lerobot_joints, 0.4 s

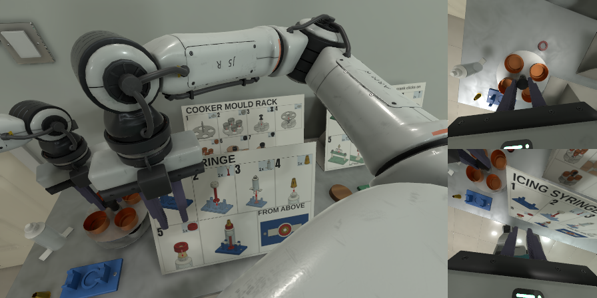R joints 101 27 -84 119 -73 94 107, 318 -60 1038, -5 1 -100, -23 -97 0, 25. L joints 101 13 -112 76 -74 74 60, 522 58 925, 0 0 -100, 3 -100 0, 30. Torso joints 386. Base. Camera 137 -47 1360, 59 -41 -69, -57 -82 0
{"right_j1.pos": 100.6, "right_j2.pos": 26.6, "right_j3.pos": -83.7, "right_j4.pos": 119.0, "right_j5.pos": -73.3, "right_j6.pos": 94.0, "right_j7.pos": 106.8, "right_grip.pos": 20, "left_j1.pos": 100.9, "left_j2.pos": 13.3, "left_j3.pos": -112.5, "left_j4.pos": 75.7, "left_j5.pos": -74.3, "left_j6.pos": 73.5, "left_j7.pos": 59.7, "left_grip.pos": 23, "t1.pos": 386.4, "forward.pos": 0.0, "left.pos": 0.0, "turn_left.pos": 0.0}

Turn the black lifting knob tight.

{"right_j1.pos": 100.6, "right_j2.pos": 26.6, "right_j3.pos": -83.7, "right_j4.pos": 118.9, "right_j5.pos": -73.3, "right_j6.pos": 94.0, "right_j7.pos": 106.8, "right_grip.pos": 20, "left_j1.pos": 98.4, "left_j2.pos": 13.9, "left_j3.pos": -108.8, "left_j4.pos": 75.7, "left_j5.pos": -78.1, "left_j6.pos": 75.9, "left_j7.pos": 11.3, "left_grip.pos": 16, "t1.pos": 386.2, "forward.pos": -0.1, "left.pos": 0.0, "turn_left.pos": 0.0}
